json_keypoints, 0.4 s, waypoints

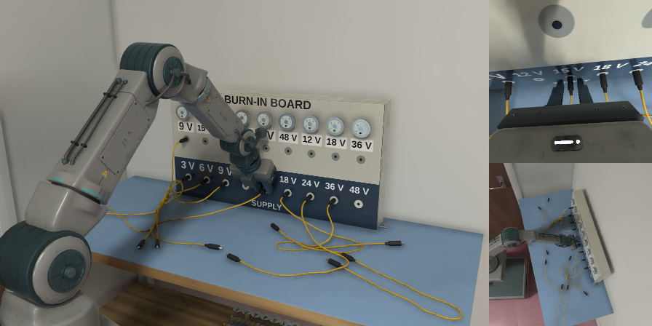R 757 125 76, 62 15 -77, 23 -97 -1, 26. Base. Camera -253 -696 545, 72 63 -29, 66 -75 -2
{"arm": {"points": [681.7, 106.8, 168.1, 751.5, 147.2, 76.3, 761.8, 102.4, 76.0]}, "base": [0.0, 0.0, 0.000]}

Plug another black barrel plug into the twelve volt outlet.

{"arm": {"points": [668.7, 103.9, 183.8, 738.5, 144.0, 91.8, 748.8, 99.2, 91.6]}, "base": [0.2, 0.0, 0.000]}
